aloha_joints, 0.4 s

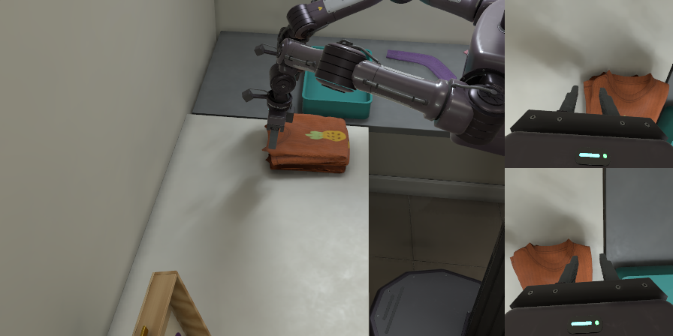R joints 98 9 -126 53 -56 22 -58, 668 -112 128, 16 6 -99, 34 -94 0, 40. L joints 103 9 -127 70 -60 17 -7, 598 89 128, 10 3 -99, 34 -94 0, 40. Torso joints 766. Base. Camera 44 1364 1245, 33 -67 -66, -90 -43 -1
[1.805, 0.164, -2.209, 1.227, -1.049, 0.301, -0.124, 0.36, 1.717, 0.152, -2.201, 0.930, -0.980, 0.377, -1.010, 0.37, 0.766, 0.000, 0.000, 0.000]

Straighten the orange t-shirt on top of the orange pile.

[1.775, 0.134, -2.211, 1.193, -1.040, 0.295, -0.118, 0.36, 1.689, 0.143, -2.203, 0.920, -0.964, 0.362, -1.004, 0.37, 0.766, 0.000, 0.000, 0.000]
